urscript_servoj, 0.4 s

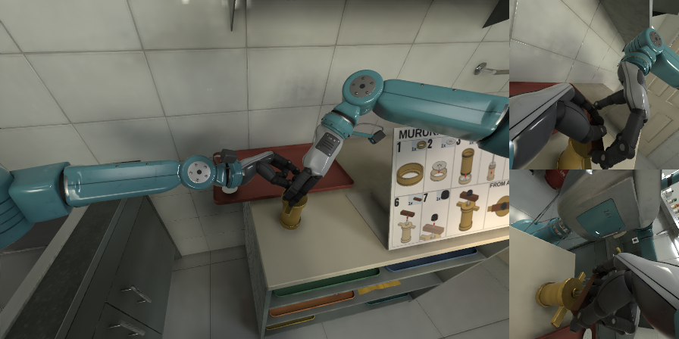R joints 112 52 -95 97 136 -77 -106, 469 -170 151, 24 28 -93, -76 65 0, 92, tips 15 -7 124, 24 101 126, 6 98 125. L joints 98 18 -101 95 128 -6 35, 473 -164 162, -46 -82 -34, -87 49 0, 9, tips 15 -30 124, 16 -65 126, 6 -43 74. Torso joints 232. Base. Head -10 40. Camera 183 -15 456, 75 -13 -64, -17 -98 0
servoj([1.9461, 0.9066, -1.6650, 1.7009, 2.3790, -1.3401, -1.8438]) # right
rq_move(11) # right
set_thumb([0.015, -0.007, 0.124]) # right
set_index([0.024, 0.101, 0.126]) # right
set_middle([0.006, 0.098, 0.125]) # right
servoj([1.7191, 0.3228, -1.7590, 1.6499, 2.2402, -0.1006, 0.6069]) # left
rq_move(232) # left
set_thumb([0.015, -0.030, 0.124]) # left
set_index([0.016, -0.065, 0.126]) # left
set_middle([0.006, -0.043, 0.074]) # left
set_torso([0.232])
set_base([0.000, 0.000, 0.0000])
set_head([-0.1748, 0.6987])

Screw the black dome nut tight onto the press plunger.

servoj([1.9459, 0.9059, -1.6651, 1.6998, 2.3789, -1.3406, -1.8438]) # right
rq_move(79) # right
set_thumb([0.016, 0.030, 0.127]) # right
set_index([0.023, 0.085, 0.129]) # right
set_middle([0.006, 0.078, 0.124]) # right
servoj([1.7184, 0.3243, -1.7578, 1.6504, 2.2400, -0.1016, 0.6063]) # left
rq_move(255) # left
set_thumb([0.019, -0.062, 0.110]) # left
set_index([0.022, -0.031, 0.110]) # left
set_middle([0.006, -0.043, 0.069]) # left
